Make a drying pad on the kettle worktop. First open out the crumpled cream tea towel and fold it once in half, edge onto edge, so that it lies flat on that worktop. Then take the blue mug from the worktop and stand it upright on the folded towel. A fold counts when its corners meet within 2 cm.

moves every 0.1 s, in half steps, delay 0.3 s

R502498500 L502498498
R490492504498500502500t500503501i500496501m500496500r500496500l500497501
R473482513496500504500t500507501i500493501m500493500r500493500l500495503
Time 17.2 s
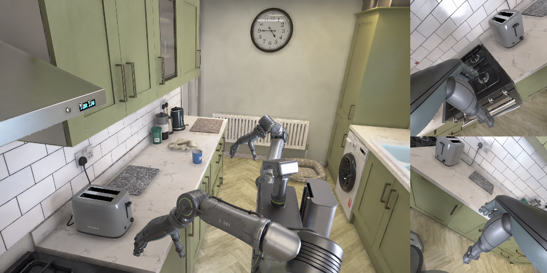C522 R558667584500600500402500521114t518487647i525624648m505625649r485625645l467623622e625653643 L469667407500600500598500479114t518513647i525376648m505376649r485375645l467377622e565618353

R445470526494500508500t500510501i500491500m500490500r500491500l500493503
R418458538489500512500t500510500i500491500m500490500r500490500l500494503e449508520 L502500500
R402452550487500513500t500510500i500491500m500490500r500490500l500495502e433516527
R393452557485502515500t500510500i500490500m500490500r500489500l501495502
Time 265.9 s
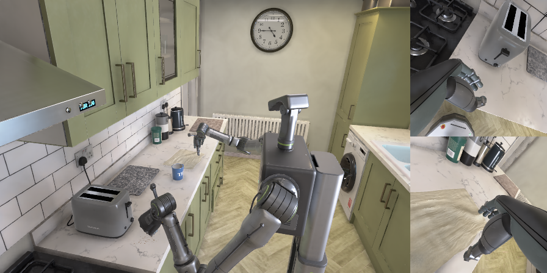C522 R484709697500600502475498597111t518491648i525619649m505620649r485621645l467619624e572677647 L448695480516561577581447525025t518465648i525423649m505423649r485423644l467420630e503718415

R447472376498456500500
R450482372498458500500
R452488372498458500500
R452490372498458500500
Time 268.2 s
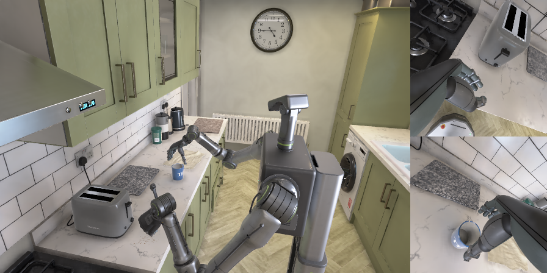C522 R454697628501600501411500545111t518491648i525619649m505620649r485621645l467620624e546693626 L448695480516561577581447525025t518465648i525423649m505423649r485423644l467420630e503718416

hold
R500508498
R502522498
R502540498
R502552498
R502560498
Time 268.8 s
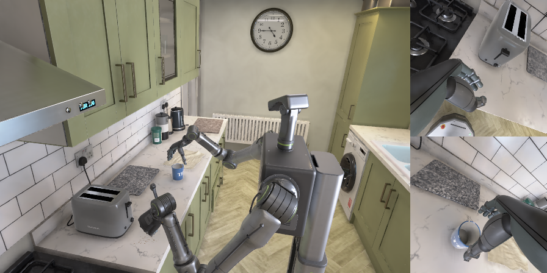C522 R454698628501600501411500545111t518491648i525619649m505620649r485621645l467620624e546693626 L448695480516561577581447525025t518465648i525423649m505423649r485423644l467420630e503718416

R502564498t500501500i500497501m500498500l500502499
R502562498t500502500m500499500r500496500l500499501
R502558496t500510502i500493501m500497500l500497502
R502546498t500501500i500499500m500499500r500501500l500501500
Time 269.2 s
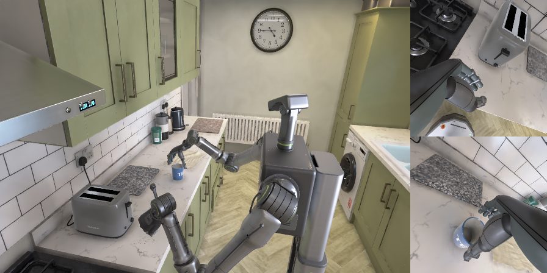C522 R454708628501600501411500545110t518492648i525619649m505619649r485621645l467620624e550699623 L448695480516561577581447525025t518465648i525423649m505423649r485423644l467420630e503718416

R502534498t500501500m500499500r500499500l500499500
Rt500512501i500495501m500496500l500499501
R502508498t500498499i500501499m500499500r500500499l500502499
Rt500499500i499500500m500499500r500500499l500501500
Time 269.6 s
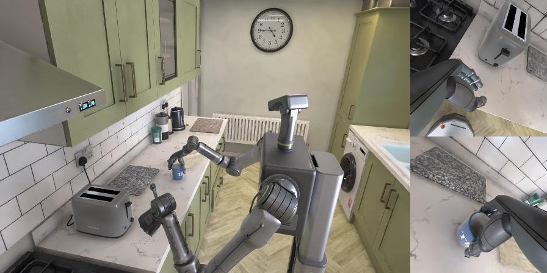C522 R454717628501600501411500545103t518496649i525615650m505617649r485619645l467619624e553703620 L448695480516561577581447525025t518465648i525423649m505423649r485423644l467420630e503718416

Rt500492498i500504499m500501500l500498501
Rt500497499r500499500
hold
Rt500502500i500497500m500496500r500495500l500501500
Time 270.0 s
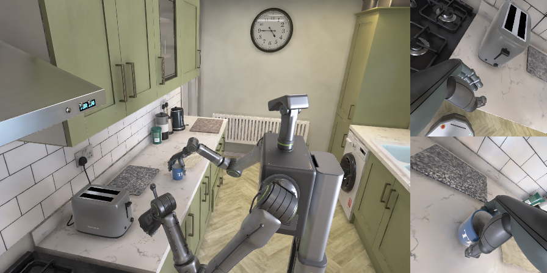C522 R454718628501600501411500545100t518497649i525615650m505616649r485617644l467620624e553704619 L448695480516561577581447525025t518465648i525423649m505423649r485423644l467420630e503718416

Rt500506500i500494500m500495500r500494500l500500501
Rm500495500r500494500l500498501
Rt500505500i500495500m500495500r500494500l500498501
Rt500505500i500494500m500495500r500494500l501500500
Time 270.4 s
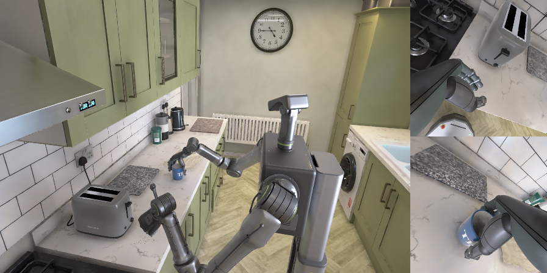C522 R454719628501600501411500545099t518497648i525614649m505614649r485614644l467618625e553704619 L448695480516561577581447525025t518465648i525423649m505423649r485423644l467420630e503718416

Rt500505500i500494500m500495500r500494500l500497501
Rt500505500i500495500m500495500r500494500l500496502
Rt500505500i500495500m500495500r500494500l500495502
Rt500505500i500494500m500495500r500495500l500495502
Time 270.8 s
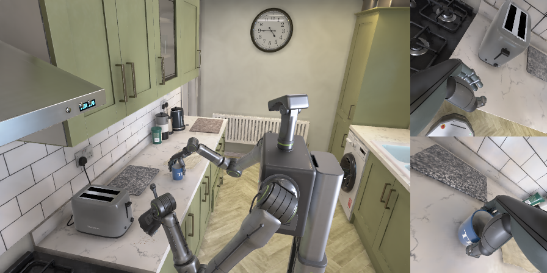C522 R454719628501600501411500545083t518505648i525605649m505606649r485605644l467614627e553704619 L448695480516561577581447525025t518465648i525423649m505423649r485423644l467420630e503718416

Rt500499500i500495500m500495500r500495500l500496501
Rt500499500i500499500m500495500r500495500l500496501
Rm500495500r500495500l500496500
Rm500495500r500495500l499500499
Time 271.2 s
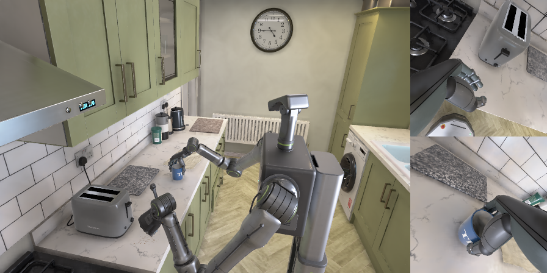C522 R454719628501600501411500545074t518508648i525600649m505601649r485599644l467608629e553704619 L448695480516561577581447525025t518465648i525423649m505423649r485423644l467420630e503718416

Rt500505500i500497500m500499500r500498500l499501498
Rt501517500i500492500m500497500l499499498
Rt501527498i500487499m500495499l499495498
Rt501529497i500486499m500493498
